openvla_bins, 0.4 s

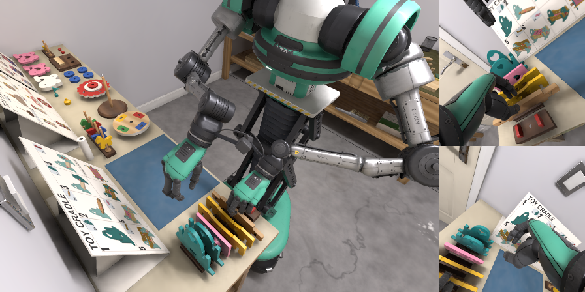R -84 108 610, -7 69 72, -71 47 -52, 25, tips 15 27 124, 24 66 125, 6 67 125, -10 40 67, -22 39 60. L 54 185 753, -17 75 64, 70 -36 61, 19, tips 15 -30 125, 23 -64 126, 6 -64 125, -10 -40 66, -21 -39 60. Base. Camera 747, 6 -69 -72

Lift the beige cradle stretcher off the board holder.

143 179 114 128 128 128 64 128 128 128 128 128 128 128 128 128 128 128 128 128 128 128 128 128 128 128 128 128 51 128 128 128 128 128 128 128 128 128 128 128 128 128 128 128 128 128 128
